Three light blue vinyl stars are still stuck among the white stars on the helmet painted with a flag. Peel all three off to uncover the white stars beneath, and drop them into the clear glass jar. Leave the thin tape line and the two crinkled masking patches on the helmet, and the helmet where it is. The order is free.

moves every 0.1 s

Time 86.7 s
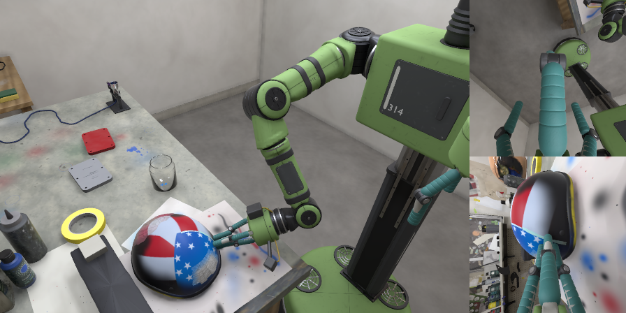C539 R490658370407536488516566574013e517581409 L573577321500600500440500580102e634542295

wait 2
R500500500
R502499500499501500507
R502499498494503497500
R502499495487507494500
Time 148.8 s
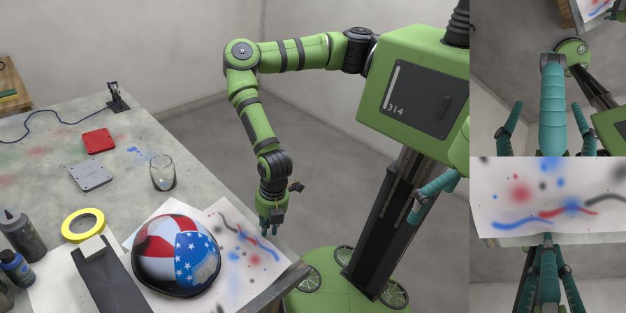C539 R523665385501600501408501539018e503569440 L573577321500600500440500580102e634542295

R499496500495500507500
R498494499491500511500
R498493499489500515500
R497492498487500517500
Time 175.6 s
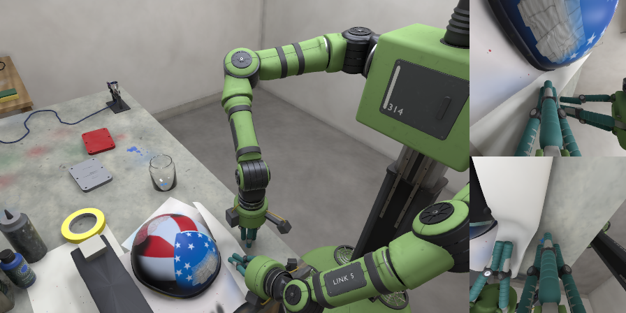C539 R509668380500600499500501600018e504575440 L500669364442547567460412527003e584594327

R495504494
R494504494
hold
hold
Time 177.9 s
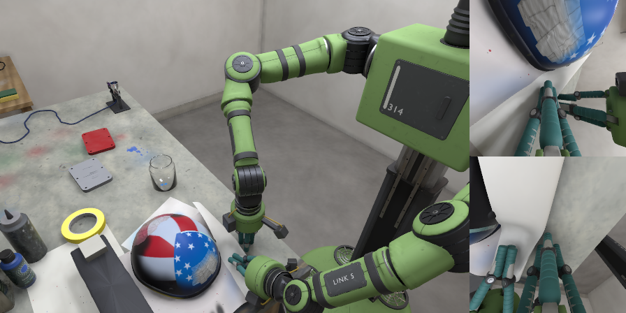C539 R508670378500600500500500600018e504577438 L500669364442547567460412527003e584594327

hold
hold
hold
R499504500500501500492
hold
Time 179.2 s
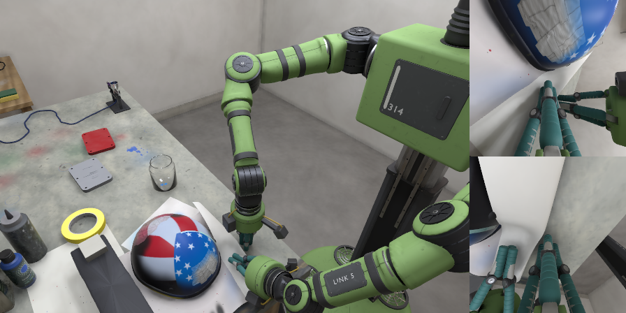C539 R508670378500600500501500600012e504577438 L500669364442547567460412527003e584594327

R500501501
hold
R500500500
hold
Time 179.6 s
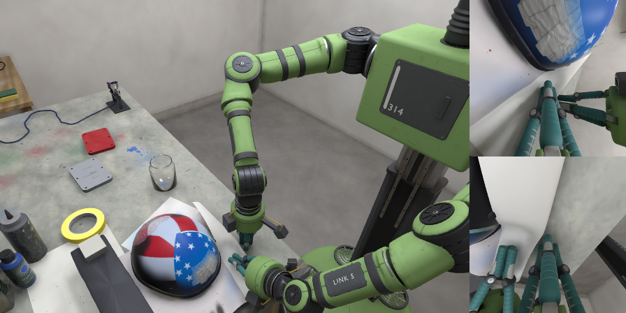C539 R508670378500600500500500600012e504577438 L500669364442547567460412527003e584594327

R500499500
hold
R500497500
R499496500
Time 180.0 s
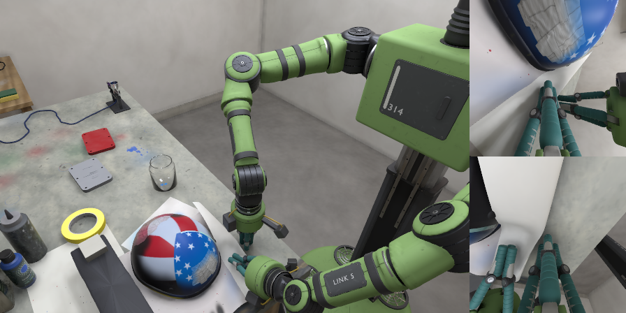C539 R508670378500600500500500600012e504577438 L500669364442547567460412527003e584594327

R499496500
hold
hold
hold
hold
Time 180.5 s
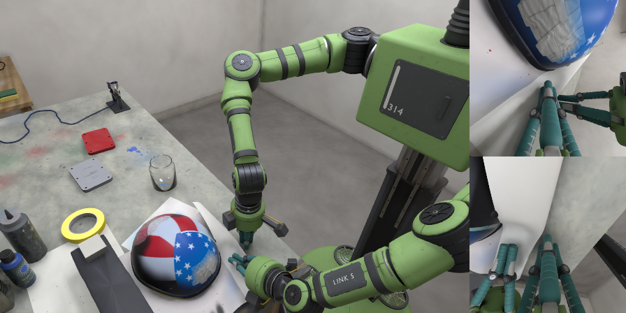C539 R508669379500600500501500600012e504576438 L500669364442547567460412527003e584594327

R500501499500500500506
R500503499
R500504499
R500504500
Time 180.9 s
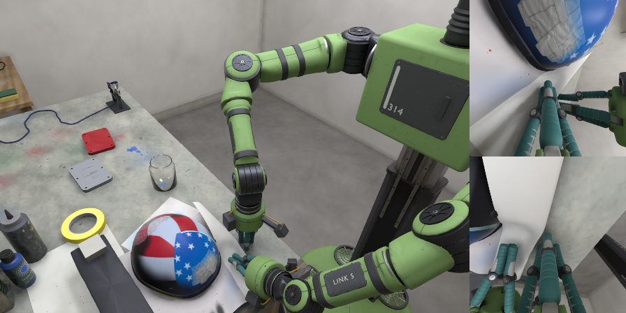C539 R508670378500600500501500600018e504577438 L500669364442547567460412527003e584594327

R500504500
hold
hold
R500502499
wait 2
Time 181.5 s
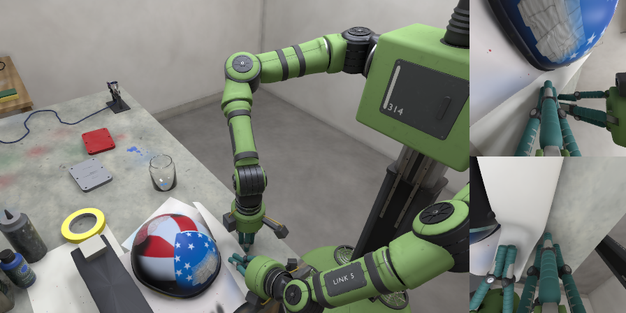C539 R508670378500600500501500600018e504577438 L500669364442547567460412527003e584594327

hold
R501502499
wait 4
R501501499
hold
hold
hold
R500500499
hold
R500499499
hold
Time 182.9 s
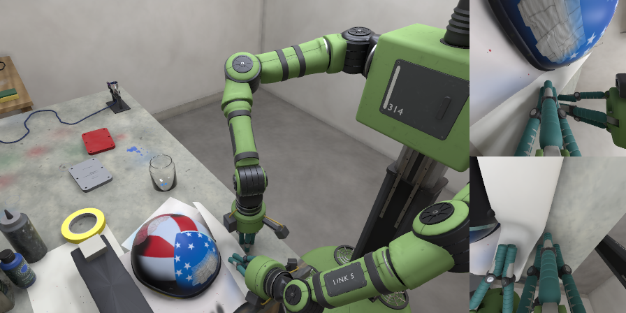C539 R508670378500600500501500600018e504577438 L500669364442547567460412527003e584594327

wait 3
R499501500
hold
R499502500
hold
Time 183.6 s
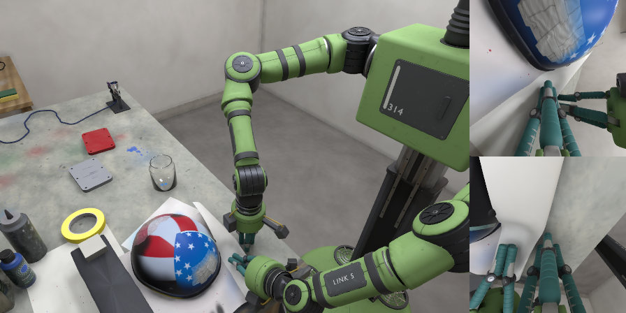C539 R508670378500600500501500600018e504577438 L500669364442547567460412527003e584594327

R500502500
hold
hold
R500500500
hold
hold
R500499500
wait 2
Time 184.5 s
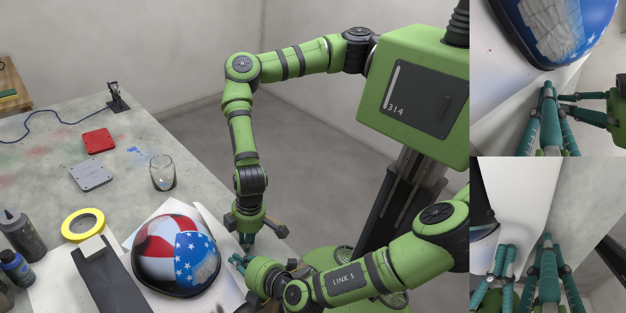C539 R508670378500600500501500600018e504577438 L500669364442547567460412527003e584594327

hold
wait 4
R499502500
hold
hold
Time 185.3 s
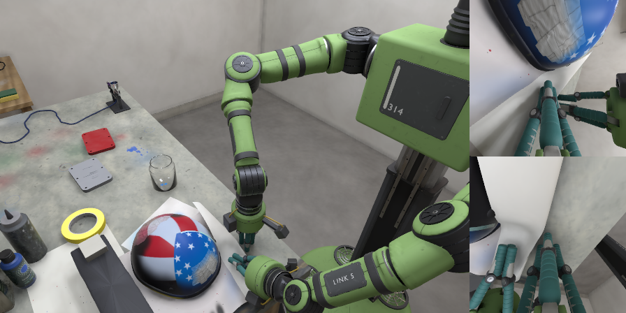C539 R508670378500600500501500600018e504577438 L500669364442547567460412527003e584594327

R500502499
hold
R500501499
hold
R500500499
hold
R500499499
hold
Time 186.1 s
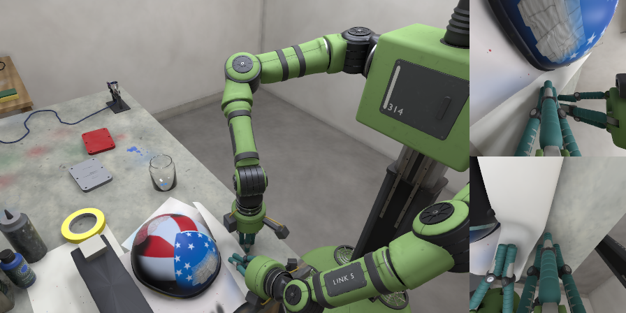C539 R508670378500600500501500600018e504577438 L500669364442547567460412527003e584594327

hold
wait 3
R499501500
R499502500
hold
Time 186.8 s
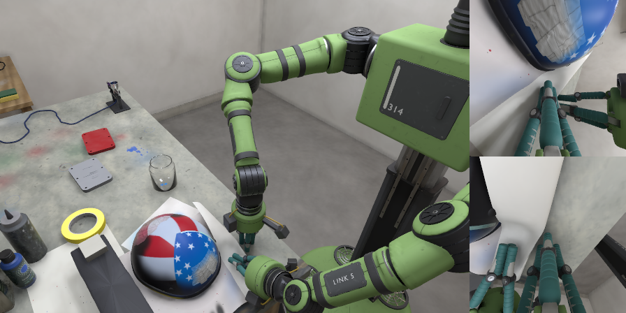C539 R508670378500600500501500600018e504577438 L500669364442547567460412527003e584594327

R500502500
hold
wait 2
R501500500
hold
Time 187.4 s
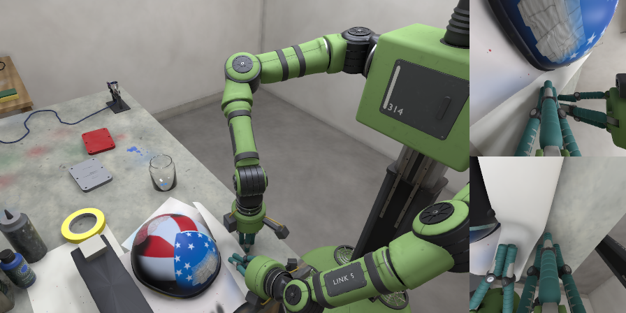C539 R508670378500600500501500600018e504577438 L500669364442547567460412527003e584594327

R500499500
hold
hold
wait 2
R499500499
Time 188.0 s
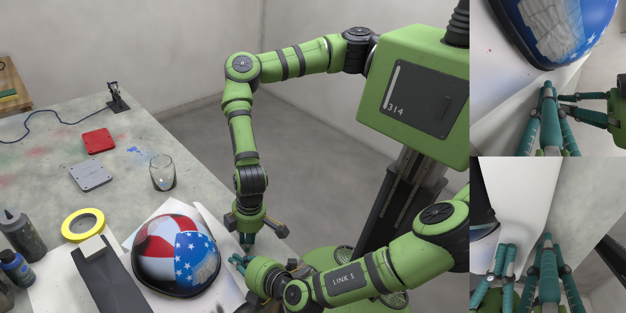C539 R508670378500600500501500600018e504577438 L500669364442547567460412527003e584594327

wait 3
R499501500
hold
R499502500
hold
R500502500
